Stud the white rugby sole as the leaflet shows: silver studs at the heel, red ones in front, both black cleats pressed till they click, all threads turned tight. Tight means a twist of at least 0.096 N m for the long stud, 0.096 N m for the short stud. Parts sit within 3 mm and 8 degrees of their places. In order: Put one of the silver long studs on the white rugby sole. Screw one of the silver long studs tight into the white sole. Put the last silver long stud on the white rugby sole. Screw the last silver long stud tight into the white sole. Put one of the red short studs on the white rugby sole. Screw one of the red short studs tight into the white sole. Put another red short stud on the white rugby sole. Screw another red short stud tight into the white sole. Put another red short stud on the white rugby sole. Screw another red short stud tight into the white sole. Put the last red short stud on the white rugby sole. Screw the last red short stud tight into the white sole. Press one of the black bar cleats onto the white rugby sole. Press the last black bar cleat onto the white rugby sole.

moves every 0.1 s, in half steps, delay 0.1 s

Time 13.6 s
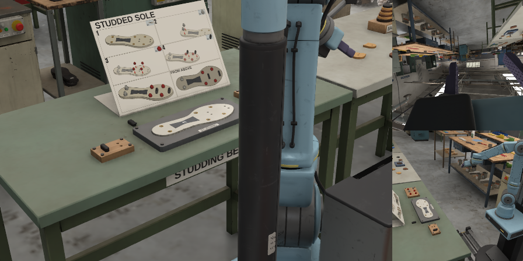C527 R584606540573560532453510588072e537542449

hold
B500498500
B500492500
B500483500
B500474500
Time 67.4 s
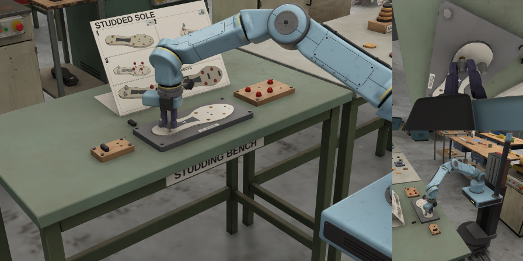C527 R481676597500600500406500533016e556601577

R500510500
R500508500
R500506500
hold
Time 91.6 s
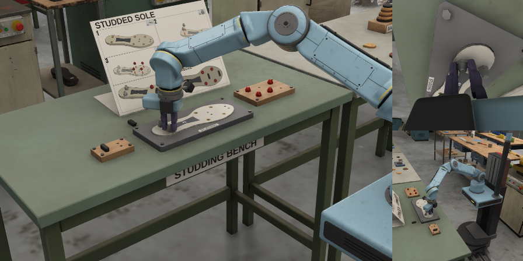C527 R481678597500600500406500533016e556602578

R500502500500518500500
R498502496500554500500
R497502494500584500500
R495502494500596500500
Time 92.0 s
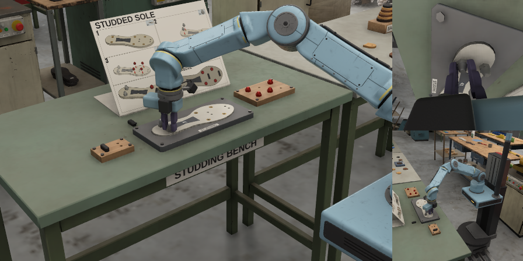C527 R481678597500600500413500550016e556601577

R496502496500598500500
R494502497500602500500
R492502499500606500500e488502485
R492502499500606500500e489502487
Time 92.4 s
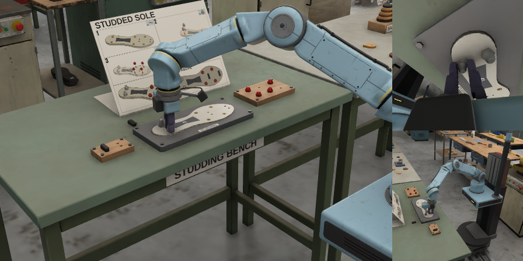C527 R480678596500600500471500596016e553600573

R492502501500606500500e488502483
R492502503500604500500
R492502503500604500500
R494502505500606500500
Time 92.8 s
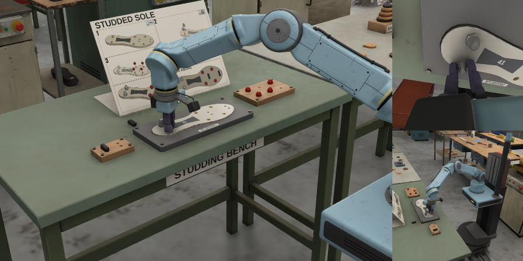C527 R478678596500600500558500582016e550601568

R494502505500608500500
R497502506500612500500
R499502506500610500500
R499502508500610500500
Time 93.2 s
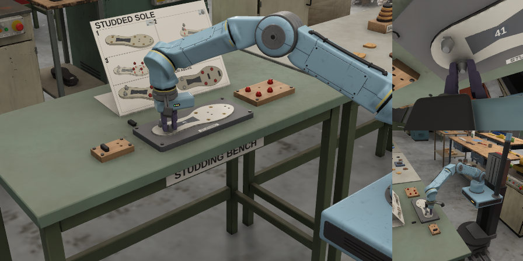C527 R477678597500600500599500513016e547601564

R501502508500610500500
R503502506502610500500
R505502506500610500500e495498486
R505502506500608500500
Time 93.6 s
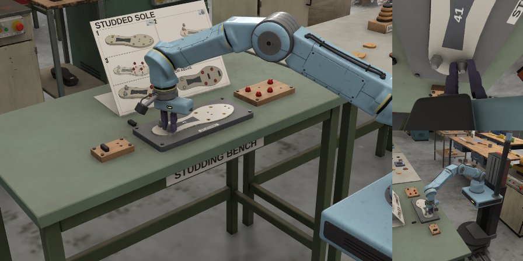C527 R477678599500600500582500443016e545601561

R506502503500594500500
R504500502500574500500
R502500502500542500500
R502500500500514500500
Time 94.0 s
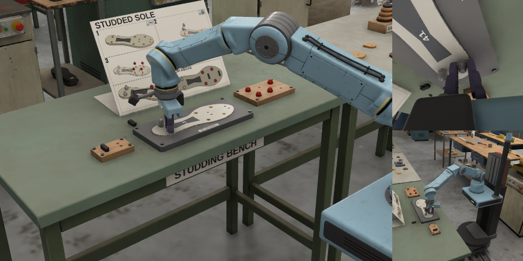C527 R479678600500600500525500403016e544601558

hold
R500500500
hold
R500500500500500500510
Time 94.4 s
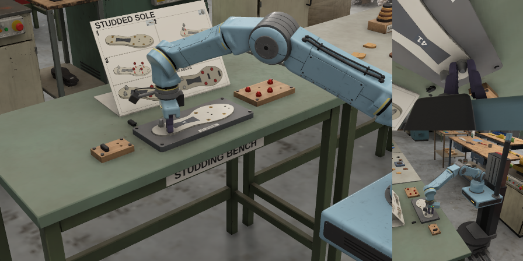C527 R479678600500600500518500402016e544601558

hold
hold
hold
R498500500500494500500
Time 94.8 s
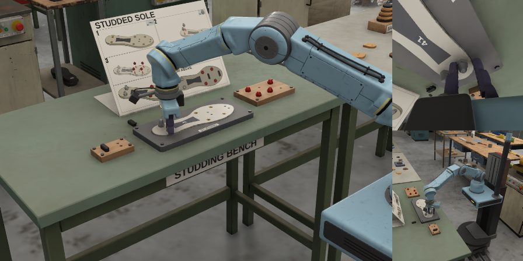C527 R479678600500600500518500402026e544601558

R496500504500478500500
R495502507500456500500
R492502503500428500500
R492500497500406500500
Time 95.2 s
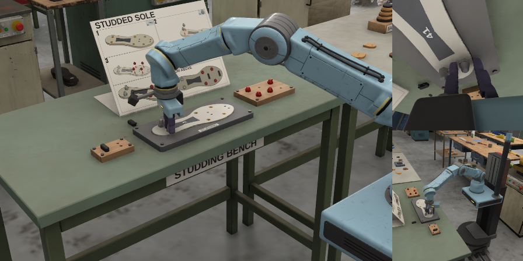C527 R478678600500600500542500409026e544602559

R493500493500396500500
R493500491500392500500
R495500488500392500500
R497500488500390500500
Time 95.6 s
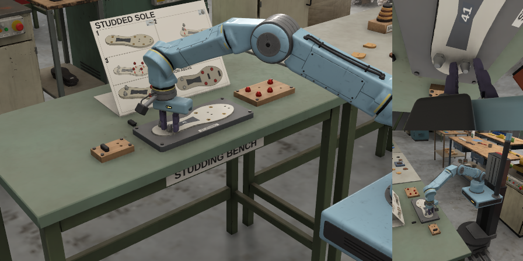C527 R476678599500600500594500467026e545603562

R501500490500388500500e512496519
R503500488500388500500e514494521
R505500489500388500500
R507500489500388500500
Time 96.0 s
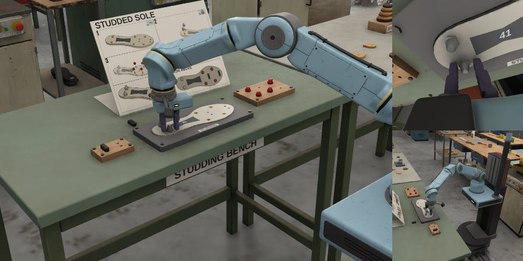C527 R477678596500600500582500558026e549601567

R509500493500390500500
R510500495502392500500
R510500497502394500500
R512500499500394500500
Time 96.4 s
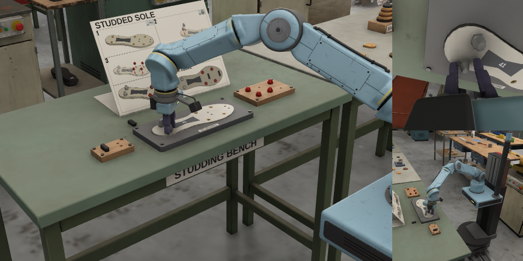C527 R478678595500600500522500597026e551600569

R512500503500394500500
R511500505500394500500
R508500503500396498500
R509500507500398498500e515508525
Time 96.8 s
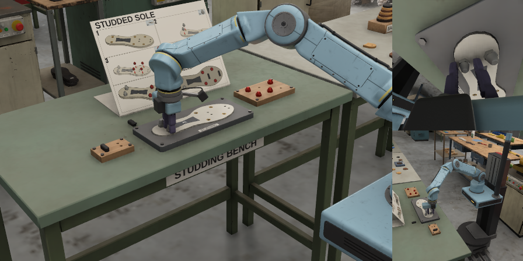C527 R481678595500600500445500583026e554599574

R505500508500410500500
R499500510500432500500
R494500505500458500474
R496500504500480500500
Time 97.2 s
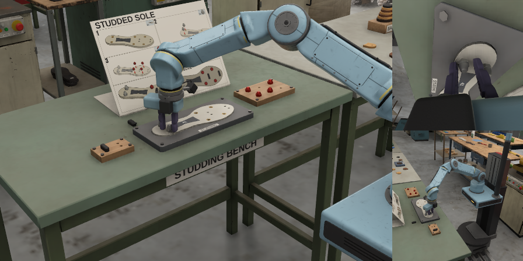C527 R481678597500600500406500535026e556602578

R500500502
hold
hold
hold
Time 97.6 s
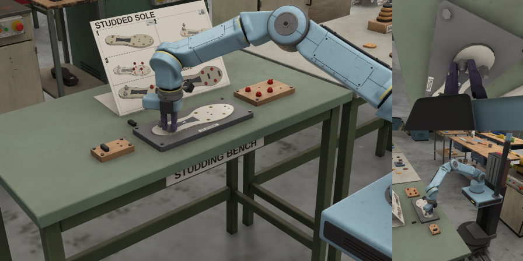C527 R481678597500600500405500532016e556602578

R500502498500520500500
R498502496500562500500
R497502494500592500500
R495502494500602502500
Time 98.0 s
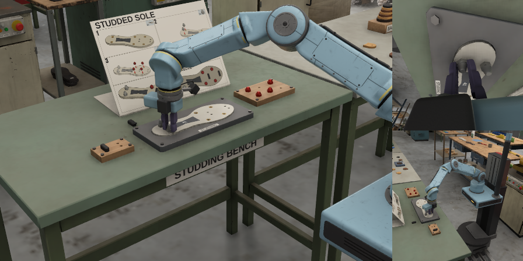C527 R481678596500600500420500560016e555601577

R494502497500602502500
R494502497500602500500
R492502499500602500500
R492502501500604500500e489504487
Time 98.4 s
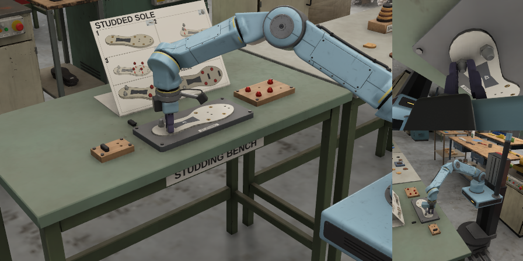C527 R479678596500600500485500599016e553600573

R492500501500608500500
R492500503500608500500
R492500505500606500500
R495500507500606500500
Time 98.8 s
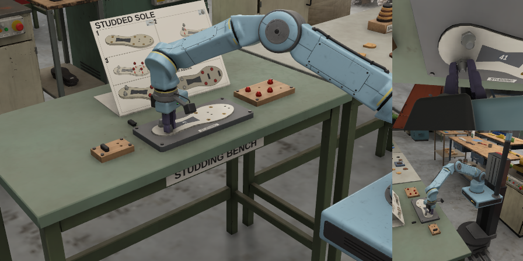C527 R478678596500600500569500572016e550601568

R497500506500608500500
R497500506500606500500
R499500506500606500500
R501500508500608500500
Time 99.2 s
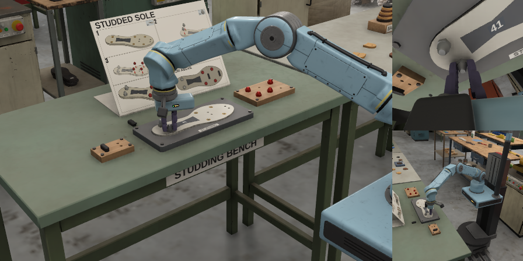C527 R477678598500600500600500499016e547601564

R503500508502608500500
R503500506502608500500
R505500506500606500500e497498490
R505500506500602500500
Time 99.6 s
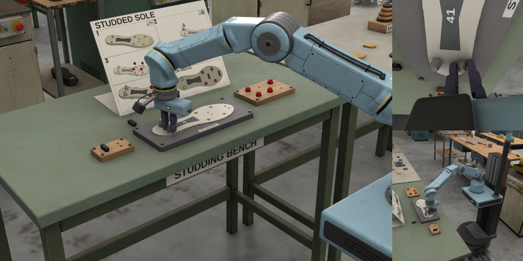C527 R478678599500600500567500426016e545601561

R506500503500582500500
R504500502500562500500
R504500502500546500500
R502500500500530500500
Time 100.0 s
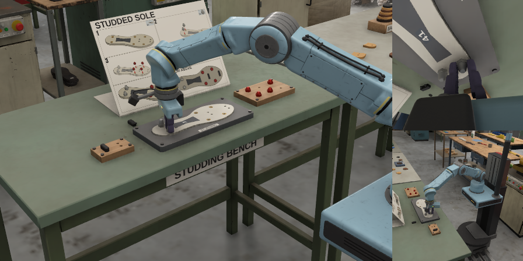C527 R479678600500600500523500403016e544601559

R502500500500516500500
hold
hold
R500500500500502500510
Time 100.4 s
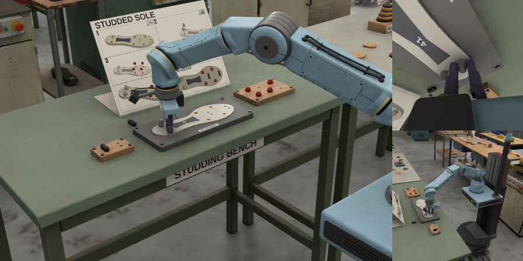C527 R479678600500600500516500401016e544601558

hold
hold
hold
R500500500
R500498504
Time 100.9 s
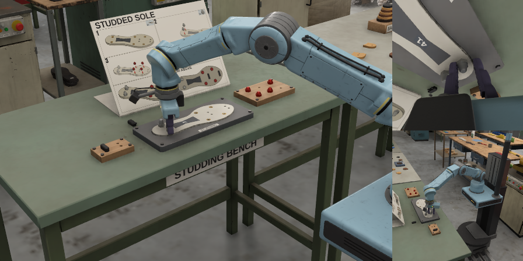C527 R479678600500600500516500401026e544601558

R499498506
hold
R500500502
hold
hold
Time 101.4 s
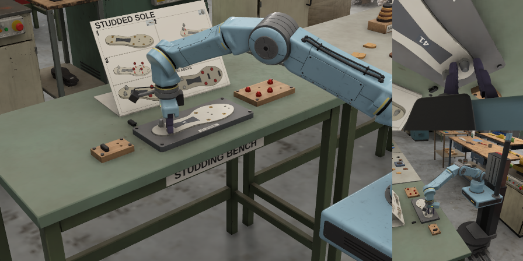C527 R479678601500600500516500401026e544601559

R500488500
R500472502502498502500
R509456509505490506500
R522450520507478509500
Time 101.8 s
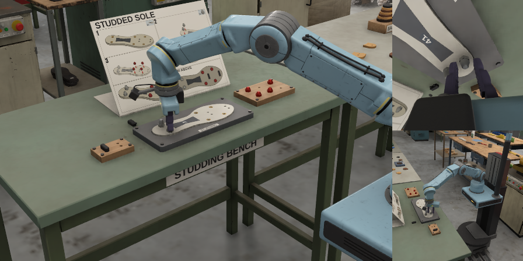C527 R479674601499600501517501402026e546597558

R547456544514460515500
R569468563522440520500
R581482570530422517500
R586490572537410512500
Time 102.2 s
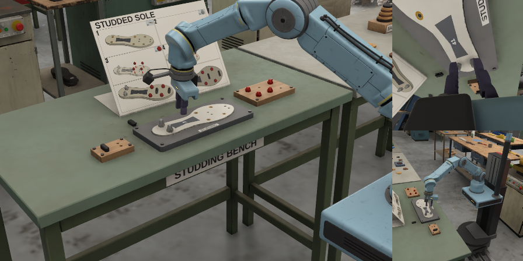C527 R488666610487599509544514411026e556585561

R586494572542406502500
R586496572543408492500e583466546
R588500572540408480500
R588502572533410471500
